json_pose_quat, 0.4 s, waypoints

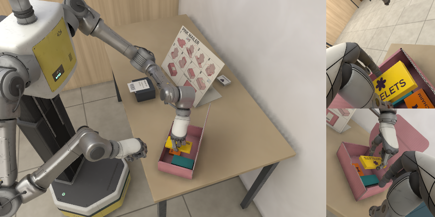R 489 -204 985, 17 12 -98, 79 57 21, 25, tips 14 22 134, 16 80 135, 6 46 80, -11 44 71. L 637 -71 922, 13 -3 -99, 6 100 -2, 33, tips 13 -15 134, 17 -80 135, 7 -49 67, -11 -46 60. Base. Camera 707 -698 1884, -14 64 -75, 98 22 0
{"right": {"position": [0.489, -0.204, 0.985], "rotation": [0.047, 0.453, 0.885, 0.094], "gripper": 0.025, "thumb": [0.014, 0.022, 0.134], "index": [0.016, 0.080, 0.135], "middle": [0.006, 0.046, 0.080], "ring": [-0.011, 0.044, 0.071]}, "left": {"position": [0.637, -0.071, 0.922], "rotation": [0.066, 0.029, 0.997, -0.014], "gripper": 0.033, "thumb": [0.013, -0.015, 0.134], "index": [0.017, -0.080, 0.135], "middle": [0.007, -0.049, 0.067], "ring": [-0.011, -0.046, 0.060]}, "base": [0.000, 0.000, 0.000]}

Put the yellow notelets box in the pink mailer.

{"right": {"index": [0.016, 0.080, 0.136], "middle": [0.006, 0.047, 0.080]}, "left": {"position": [0.644, -0.073, 0.888], "gripper": 0.019, "thumb": [0.011, -0.030, 0.132], "index": [0.018, -0.066, 0.132], "middle": [0.007, -0.049, 0.068], "ring": [-0.011, -0.045, 0.061]}}
